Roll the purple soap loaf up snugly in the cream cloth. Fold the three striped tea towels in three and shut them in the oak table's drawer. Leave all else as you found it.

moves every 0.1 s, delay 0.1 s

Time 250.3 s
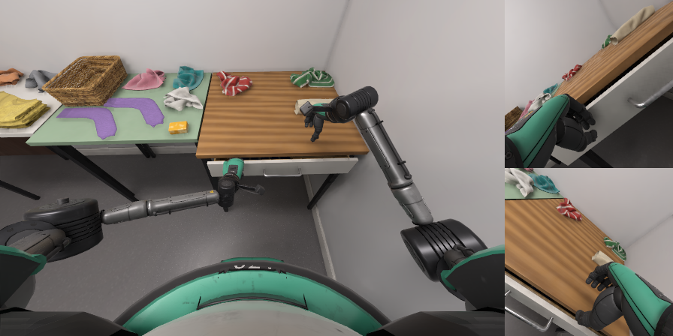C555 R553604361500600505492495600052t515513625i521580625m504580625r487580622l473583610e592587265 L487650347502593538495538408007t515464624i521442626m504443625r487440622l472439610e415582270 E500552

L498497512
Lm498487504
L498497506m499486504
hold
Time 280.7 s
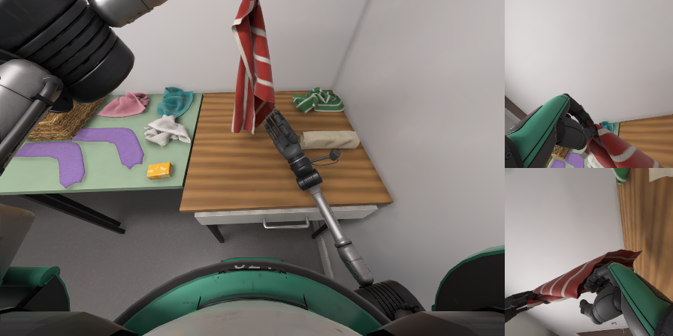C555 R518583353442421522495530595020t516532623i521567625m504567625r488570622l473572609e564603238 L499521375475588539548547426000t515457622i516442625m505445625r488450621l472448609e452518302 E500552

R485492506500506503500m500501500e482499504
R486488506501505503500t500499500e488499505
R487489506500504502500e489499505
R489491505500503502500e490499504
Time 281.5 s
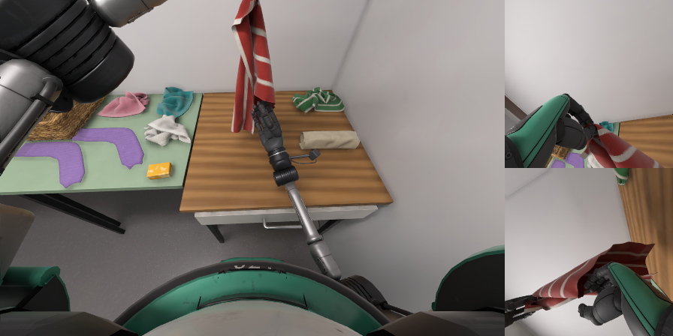C555 R509577358451418529507530595029t515525625i521569626m504569626r488570622l473572609e551603240 L499521375475588539548547426000t515457622i516442625m505445625r488450621l472448609e452518302 E500552

hold
R500497500
R499494501
R497490502
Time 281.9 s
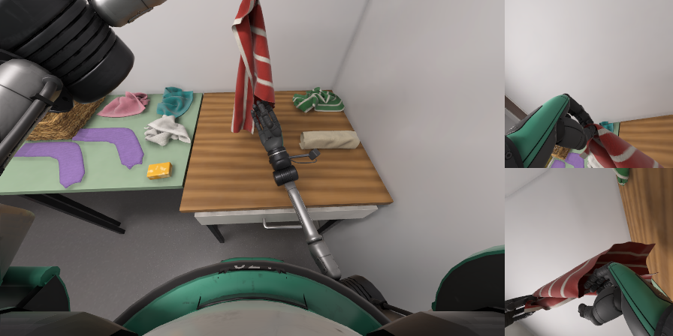C555 R509576358451418529506530595029t515525625i521569625m504569626r488570622l473572609e551603240 L499521375475588539548547426000t515457622i516442625m505445625r488450621l472448609e452518302 E500552

R497487503
R497486504
R497486504
R496487504
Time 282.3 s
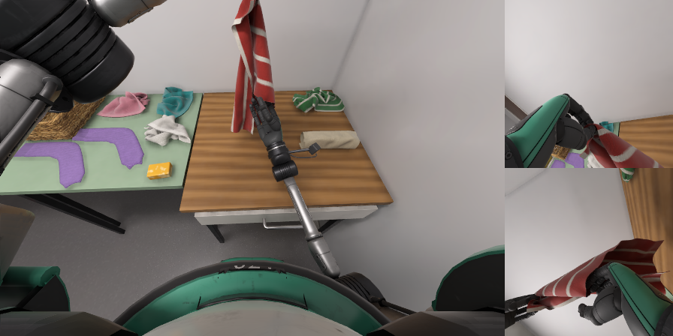C555 R507572359451418529506530595029t515525625i521569626m504569626r488570622l473572609e550603241 L499521375475588539548547426000t515457622i516442625m505445625r488450621l472448609e452518302 E500552

R496486503
R497489503e502499505
R498492502
R499496501
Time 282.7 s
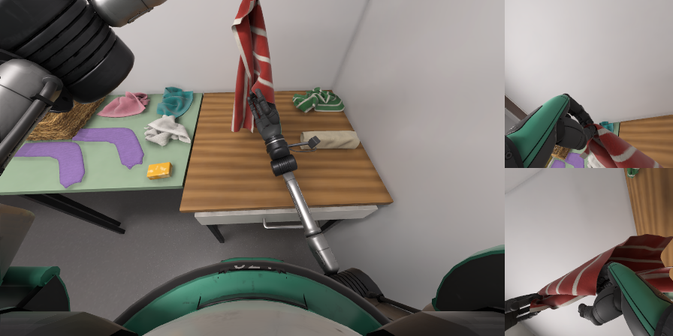C555 R506567361451418529507530595029t515525625i521569625m504569626r488570622l473572609e550602243 L499521375475588539548547426000t515457622i516442625m505445625r488450621l472448609e452518302 E500552

hold
hold
hold
Rt500505500i500496500m500496500r500496500l500496500
Rt500506500i500495500m500494500r500495500l500495500
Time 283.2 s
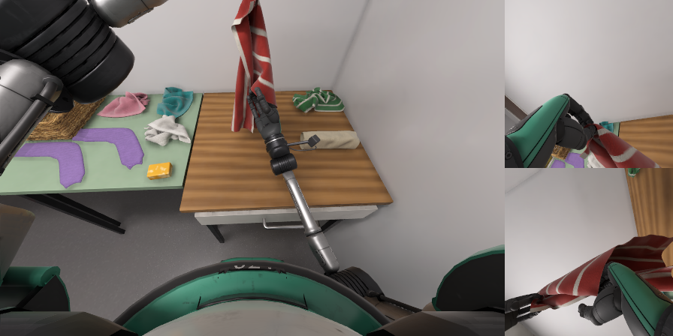C555 R506566361451418529506530595029t515525625i521569626m504569626r488570622l473572609e550602244 L499521375475588539548547426000t515457622i516442625m505445625r488450621l472448609e452518302 E500552

Rt500506500i500494500r500494500
Rt500505500i500494500m500494500r500494500l500495500
Rt500505500i500494500m500494500r500494500l500495500
Rt500505500i500494500m500494500r500494500l500494500
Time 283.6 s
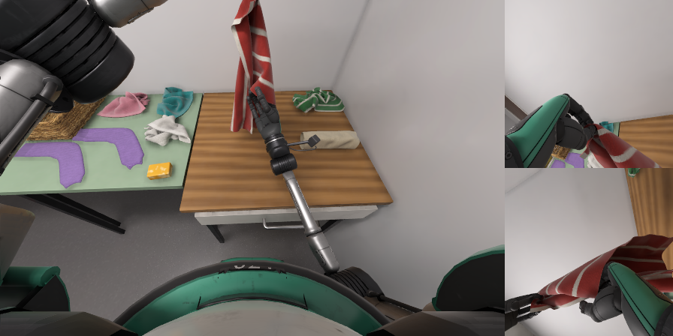C555 R506566361451418529506530595017t515531625i521563626m504563626r488563622l473567609e550602244 L499521375475588539548547426000t515457622i516442625m505445625r488450621l472448609e452518302 E500552

Rt500505500i500494500m500494500r500494500l500494500
Rt500506500i500494500m500494500r500494500l500494500
Rt500506500i500494500m500494500r500494500l500494500
Rt500506499i500493499m500494499r500494500l500494500
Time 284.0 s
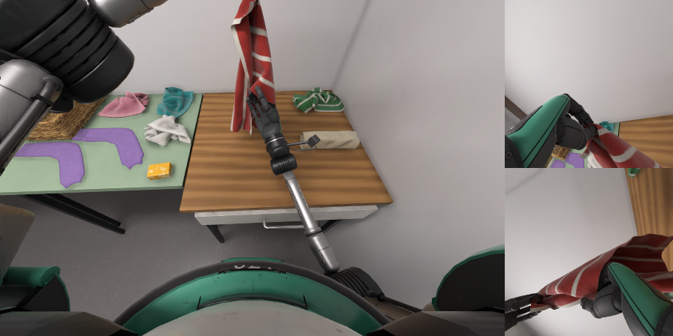C555 R506566361451418529506530595004t515537625i521555626m504556626r487556622l473559610e550602244 L499521375475588539548547426000t515457622i516442625m505445625r488450621l472448609e452518302 E500552

Rt500507499i500493498m500494499r500494500l500494500
Rt500508499m500494499r500495499l500494500
Rt501511496i499494498m500497498l500495500
Rt502523490i499487495m501494496
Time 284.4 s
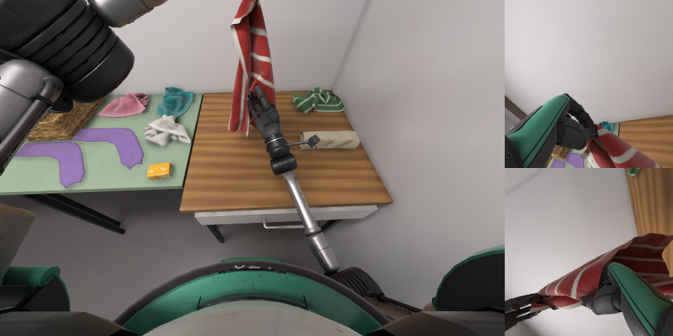C555 R506566361451418529506530595000t515539626i521552626m504551626r487549622l472552610e550602244 L499521375475588539548547426000t515457622i516442625m505445625r488450621l472448609e452518302 E500552

Rt504534484i498480492m501491495r500499500
Rt504534483i498480491
hold
hold
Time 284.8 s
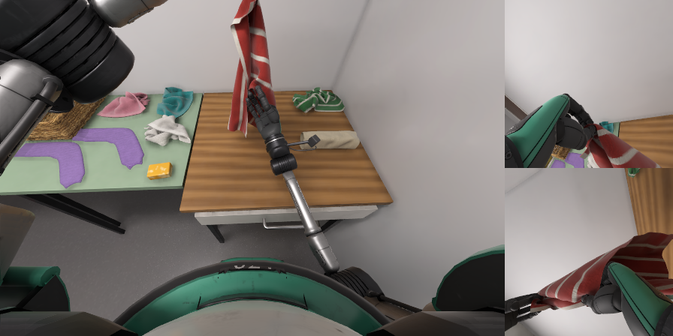C555 R506566361451418529506530595000t515542625i521551626m504550625r487547621l472549610e550602244 L499521375475588539548547426000t515457622i516442625m505445625r488450621l472448609e452518302 E500552

Rt504532484
hold
hold
hold
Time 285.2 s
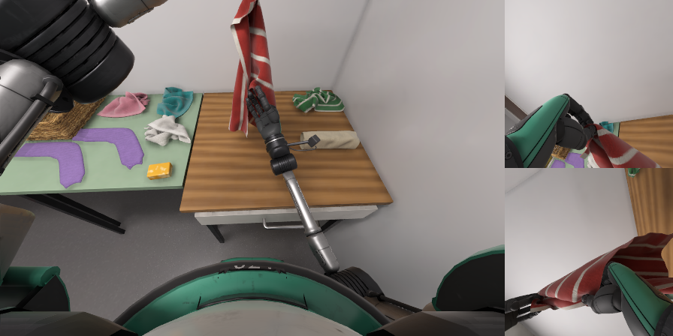C555 R506566361451418529507530595000t515542625i521552626m503550625r487547621l472549610e550602244 L499521375475588539548547426000t515457622i516442625m505445625r488450621l472448609e452518302 E500552

hold
hold
hold
hold
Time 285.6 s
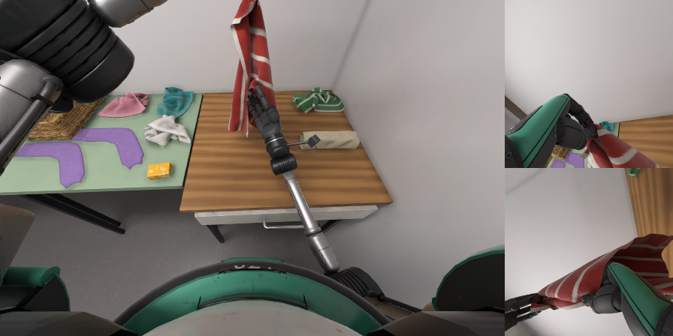C555 R506566361451418529506530595000t515542625i521552626m503550625r487547621l472549610e550602244 L499521375475588539548547426000t515457622i516442625m505445625r488450621l472448609e452518302 E500552

hold
hold
hold
hold
L499500500
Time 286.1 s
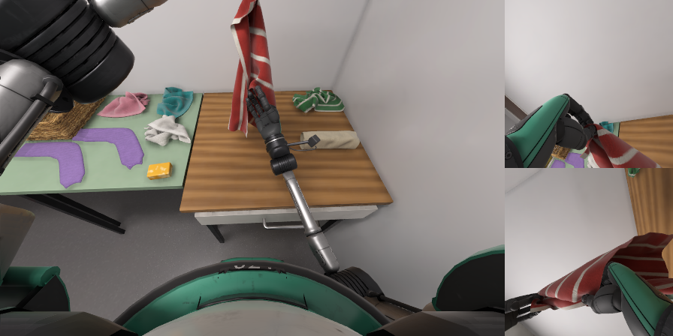C555 R506566361451418529506530595000t515542625i521552626m503550625r487547621l472549610e550602244 L499521375475588539548547426000t515457622i516442625m505445625r488450621l472448609e452518302 E500552

R502498501500499497500 L497501500500501500500
R505496502501498494500 L495503501500502500500
R509494504502498491500 L492505502500504500500
R511492506502497488500e531498512 L489507503499505500500
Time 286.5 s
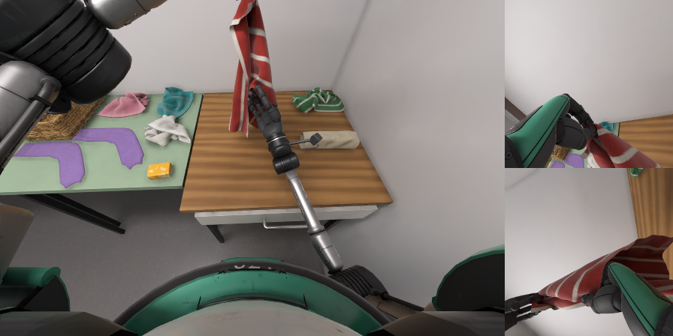C555 R506566361448419528506529596000t515542625i521552626m503550625r487547621l472549610e554603245 L498521375475588540547547425000t515457622i516442625m505445625r488450621l472448609e450519302 E500552

R512492507502496486500e535496514 L488507503499506500500
R512491506502496486500e537494515 L488506503499507499500
R512491506502496486500e537491515 L488507503499507499500
R512491506503497486500 L488507502499506500500
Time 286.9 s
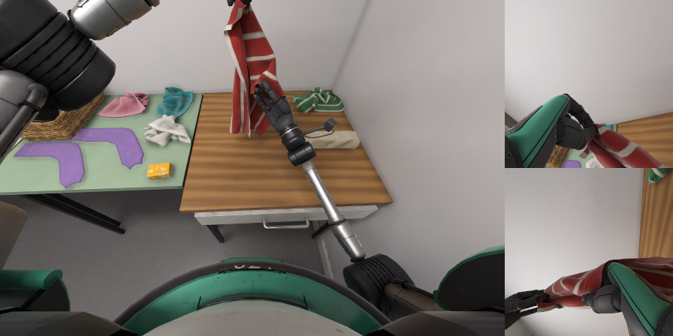C555 R510563364433429522506525597000t515543624i521552626m503550625r487547621l472549610e567601250 L494524377479589541541546421000t515457622i516442625m505445625r488450621l472448609e442522302 E500552

R512490506503496486500 L488507502500506500500
R511491506502496486500e535484515 L488508503500506500500
R512491506502496486500 L487507503499506500500
R511491506503497486500 L487507503499506499500
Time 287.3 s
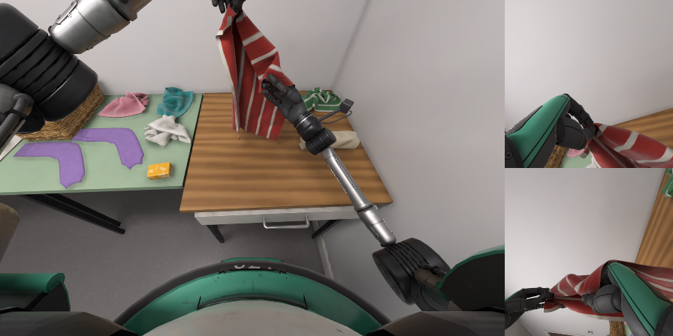C555 R515560366419443516506520598000t515543624i521552626m503550625r487547621l472549610e582595257 L489528378483589542533545417000t515457622i516442625m505445625r488450621l472448609e434525301 E500552

R511491506503497486500 L488507503499506499500
R510491506502496486500 L489507502500506500500
R509492505501497489500 L490505502500505500500
R507494503501498492500 L492504501500504500500
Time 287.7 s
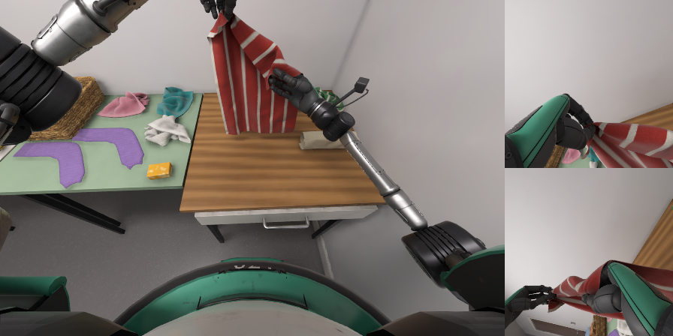C555 R519557369409460510504515599000t515544624i521553626m503550625r487547621l472549610e595586263 L484531379487590542526544414000t516457622i516442625m505445625r488450621l472448609e427528300 E500552

R503498501501499496500
R501498500501499498500
hold
hold
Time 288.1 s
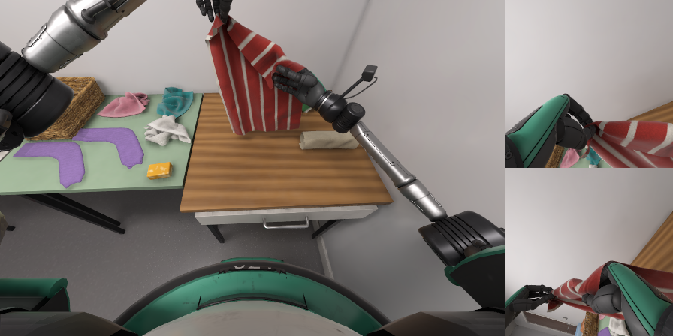C555 R520556370406466508503513599000t515544624i521553626m503550625r487547621l472549610e599582266 L482532379489590543523544413000t516457622i516442625m505445625r488450621l472448609e424530299 E500552

hold
R500500500
hold
hold
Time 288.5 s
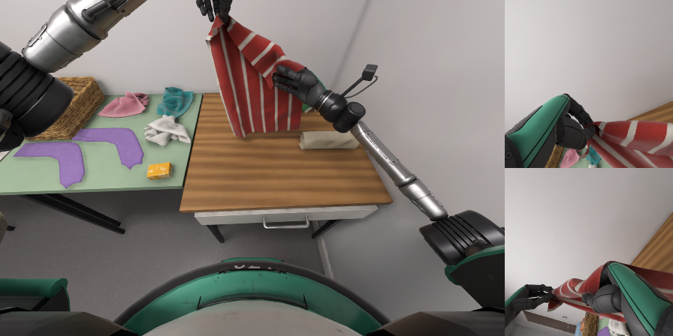C555 R521556370406467507503513599000t515544624i521553626m503550625r487547621l472549610e599581266 L482532379489590543523544413000t516457622i516442625m505445625r488450621l472448609e424530299 E500552

hold
hold
hold
hold
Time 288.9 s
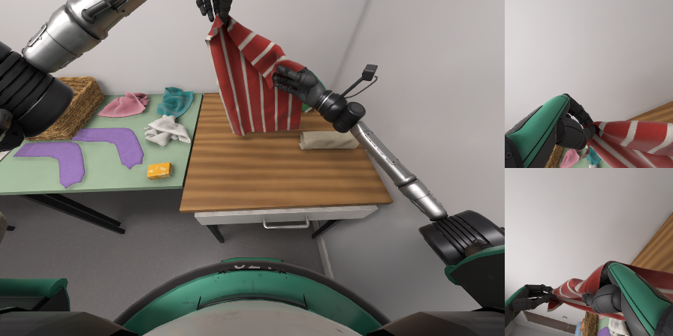C555 R521556370406467507503513599000t515544624i521553626m503550625r487547621l472549610e599582266 L482532379489590543523544413000t516457622i516442625m505445625r488450621l472448609e424530299 E500552

hold
hold
hold
hold
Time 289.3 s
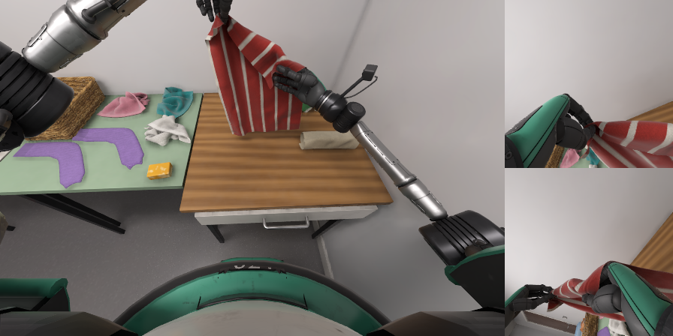C555 R521556370406467507503513599000t515544624i521553626m503550625r487547621l472549610e599582266 L482532379489590543523544413000t516457622i516442625m505445625r488450621l472448609e424530299 E500552

hold
hold
hold
hold
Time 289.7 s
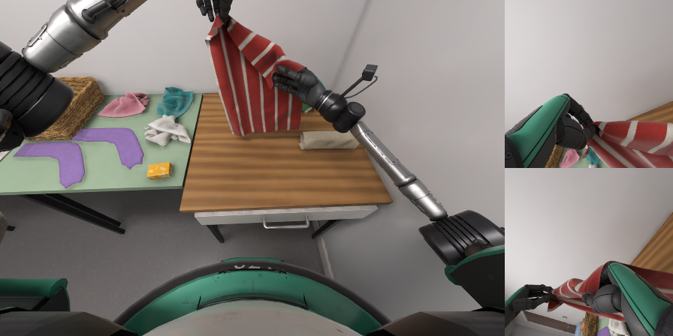C555 R521556370406467507503513599000t515544624i521553626m503550625r487547621l472549610e599582266 L482532379489590543523544413000t516457622i516442625m505445625r488450621l472448609e424530299 E500552

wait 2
Re494506498
Re487512496
Re481516495
Re478517495
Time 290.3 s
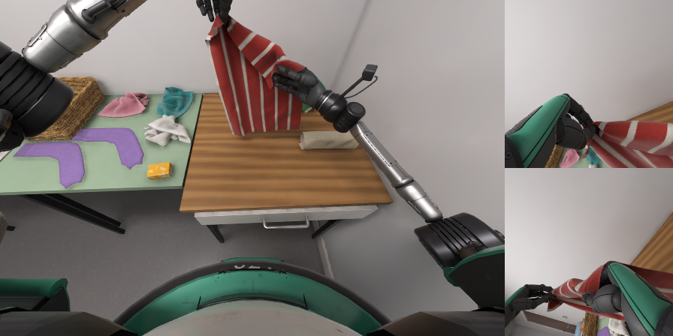C555 R520556370406467507503513599000t515544624i521553626m503550625r487547621l472549610e596584265 L482532379489590543523544413000t516457622i516442625m505445625r488450621l472448609e424530299 E500552

R500499500e475518495
Re471518495
Re467517495
Re464515496
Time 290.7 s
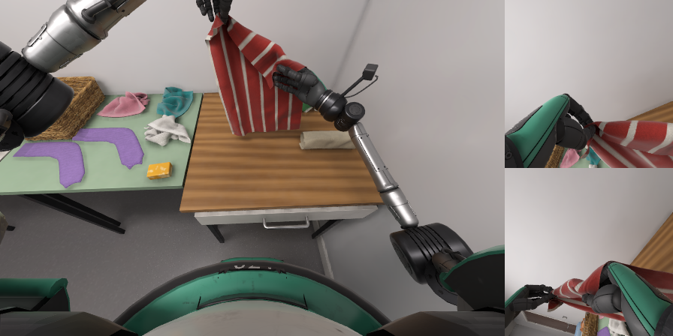C555 R521556370406467507503513599000t515544624i521553626m503550625r487547621l472549610e586591263 L482532379488590543523544413000t516457622i516442625m505445625r488450621l472448609e424530299 E500552

Re465513497
L500500500
hold
R501499500
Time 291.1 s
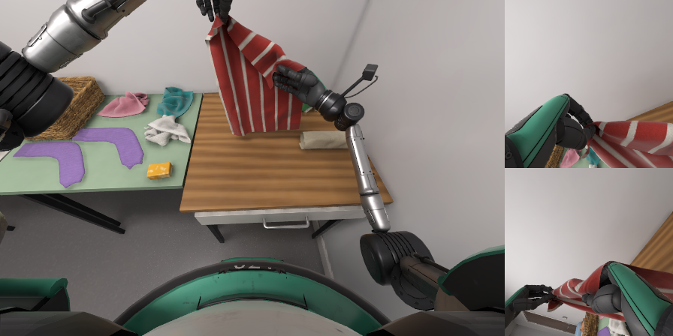C555 R520556370406467507503514599000t515544624i521553626m503550625r487547621l472549610e574596262 L482532379489590543523544413000t516457622i516442625m505445625r488450621l472448609e424530299 E500552

hold
hold
hold
hold
R500497502501499498500 L498501501500501500500
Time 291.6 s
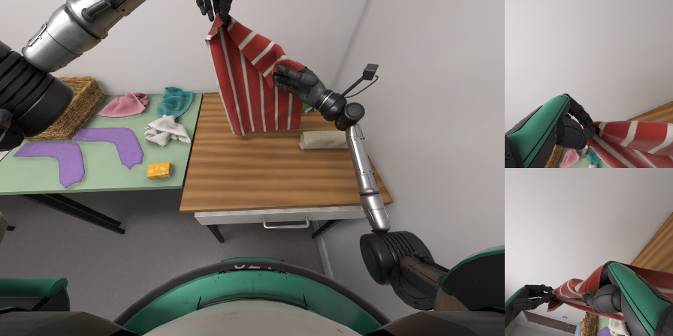C555 R521556370406467507503514599000t515544624i521553626m503550625r487547621l472549610e574596262 L482532379489590543523544413000t516457622i516442625m505445625r488450621l472448609e424530299 E500552

R501495505501497495500 L497502502499502500500
R502492508502495491500 L495503503499504500500
R503491510502494488500 L493504504499504500500
R503490512502493487500 L492504505500505500500
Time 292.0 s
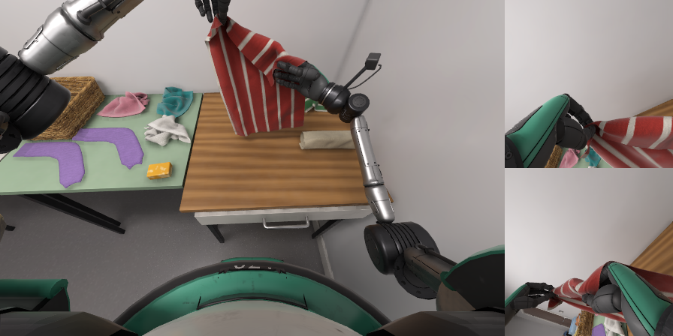C555 R521554372403475502499511599000t515544624i521553626m503550625r487547621l472549610e576593266 L481533380490590542520543412000t516457622i516442625m505445625r488450621l472448609e422530298 E500552

R502489512502493487500 L492504505500505500500e488501495
R502489512503493487500 L492504505499505500500
R502489511503493487500 L493504504499505500500
R502490511502493486500 L493505505499505499500
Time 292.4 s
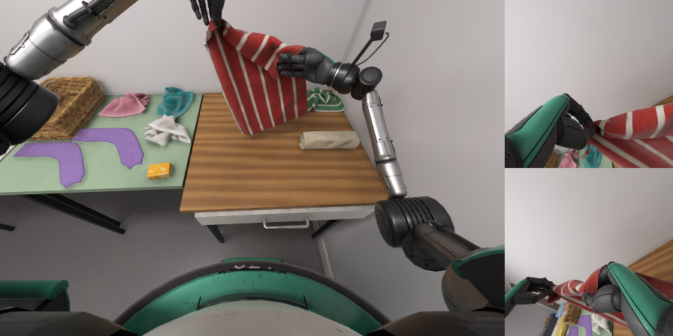C555 R522551377401493491491508599000t515544624i521553626m503550625r487547621l472549610e581584276 L478535382493591542514542411000t516456622i516442625m505445625r488450621l472448609e418531296 E500552

R503489512502493486500 L493505505500505499500
R503489512502493487500 L492504505500505500500
R502489512503493487500 L493504504499505500500
R501489511503493487500 L493504504499505500500
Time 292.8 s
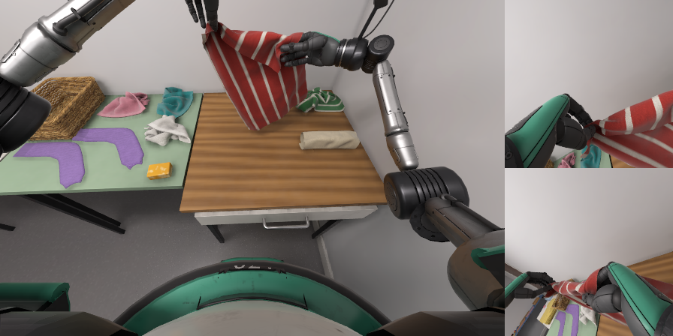C555 R523547381402511481482508598000t515545624i521554627m503550625r487547621l472549610e583573286 L475537384496591542508542409000t516456622i516442625m505445625r488450621l472448609e414533294 E500552

R501490511502494487500 L493504505500505500500
R501491509502495489500 L494503504500504500500
R501493507502496492500 L495502503
L498501501500501500500
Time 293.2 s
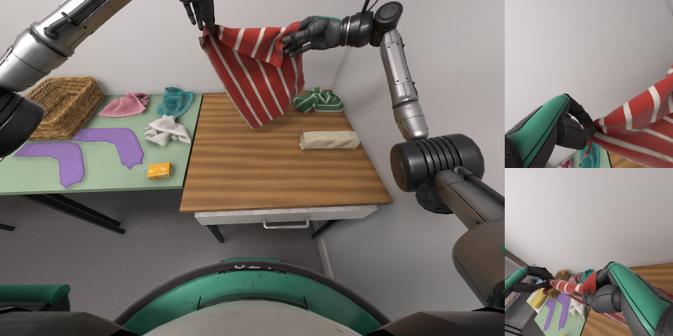C555 R523544385408528473475508596000t516545624i521554627m503550625r487547621l472549610e581561295 L473538386499591541502541409000t516456622i516442625m505445625r488450621l472448609e412534293 E500552

hold
hold
L500499499
hold
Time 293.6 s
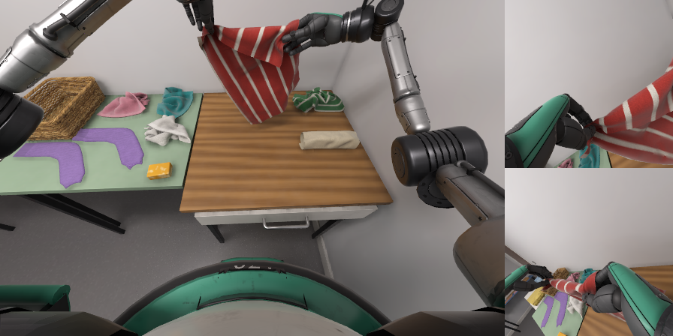C555 R524544385409530473474508596000t516545624i521554627m503550625r487547621l472549610e580558296 L472539386499591541502541409000t516456622i516442625m505445625r488450621l472448609e411535293 E500552

hold
hold
hold
hold
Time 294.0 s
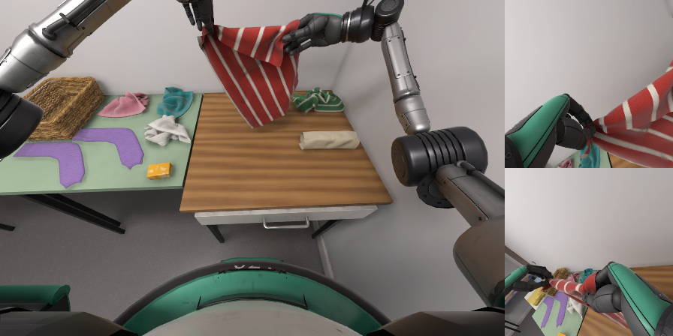C555 R524544385408530473474508596000t516545624i521554627m503550625r487547621l472549610e580558296 L472539386499591541502541409000t516456622i516442625m505445625r488450621l472448609e411535293 E500552

hold
hold
hold
hold
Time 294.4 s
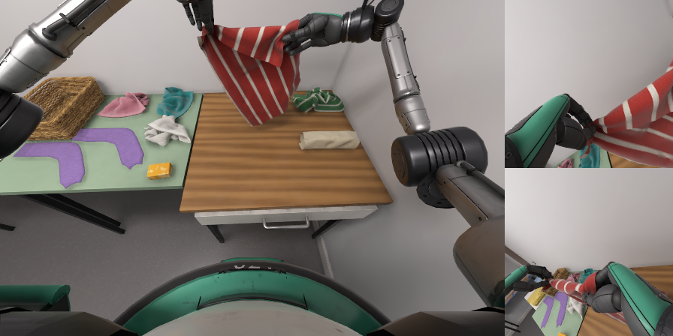C555 R524544385408530473474508596000t516545624i521554627m503550625r487547621l472549610e580558296 L472539386499591541502541409000t516456622i516442625m505445625r488450621l472448609e411535293 E500552

hold
hold
hold
hold
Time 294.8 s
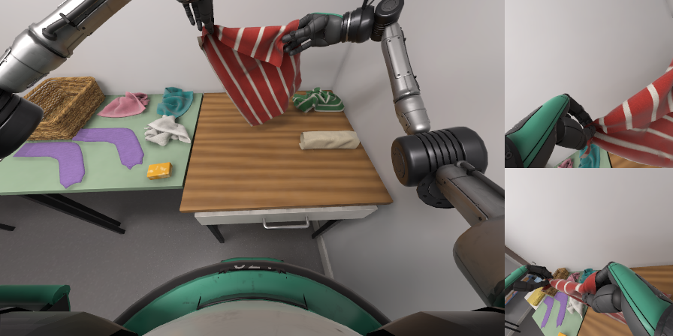C555 R524544385408530473474508596000t516545624i521554627m503550625r487547621l472549610e580558296 L472539386499591541502541409000t516456622i516442625m505445625r488450621l472448609e411535293 E500552

hold
hold
hold
hold
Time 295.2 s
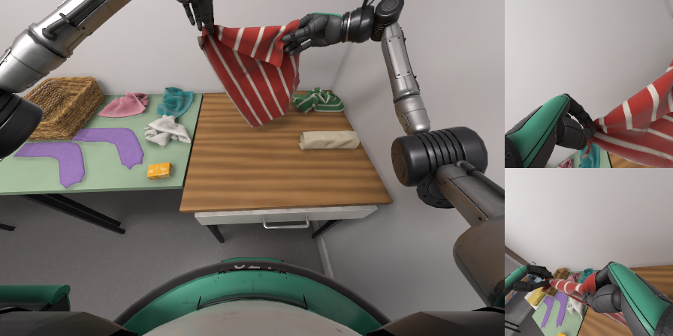C555 R524544385408530473474508596000t516545624i521554627m503550625r487547621l472549610e580558296 L472539386499591541502541409000t516456622i516442625m505445625r488450621l472448609e411535293 E500552

hold
hold
hold
hold
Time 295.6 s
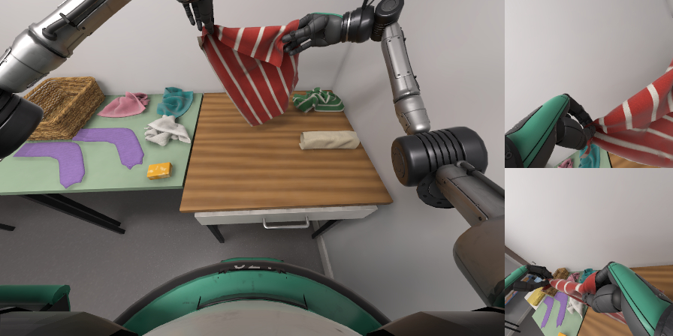C555 R524544385408530473474508596000t516545624i521554627m503550625r487547621l472549610e580558296 L472539386499591541502541409000t516456622i516442625m505445625r488450621l472448609e411535293 E500552

hold
hold
hold
hold
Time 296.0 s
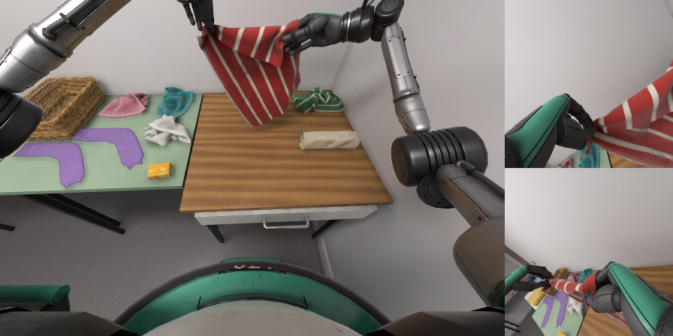C555 R524544385408530473474508596000t516545624i521554627m503550625r487547621l472549610e580558296 L472539386499591541502541409000t516456622i516442625m505445625r488450621l472448609e411535293 E500552

hold
hold
R500501499498500498500
R499504498495501497500 L500500500
R498507497492502496500 L499500501
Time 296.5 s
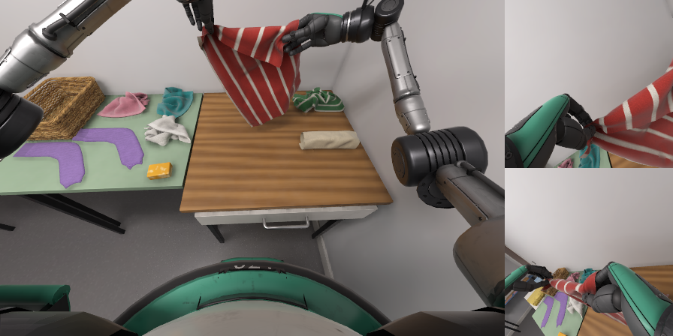C555 R524544385409530473474509596000t516545624i521554627m503550625r487547621l472549610e581558296 L472539386499591541502541409000t516456622i516442625m505445625r488450621l472448609e411535293 E500552

R498509497489503495500
R498509497488504494500 L499500501
R498509496489503493500
R497510496489503493500 L499500501
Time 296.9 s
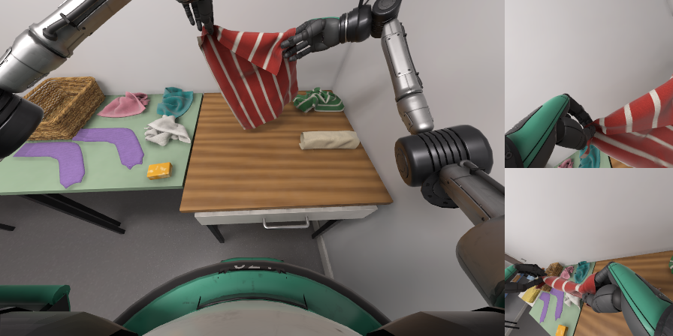C555 R523547384410533472479524595000t516545624i521554627m503550625r487547621l472549610e582557296 L472539386499591541502541409000t516456622i516442625m505445625r488450621l472448609e411535293 E500552

R498510496488503494500
R498509497488504494500 L499500501
R498510497489503494500 L499500500
R498509497489503494500 L499500500
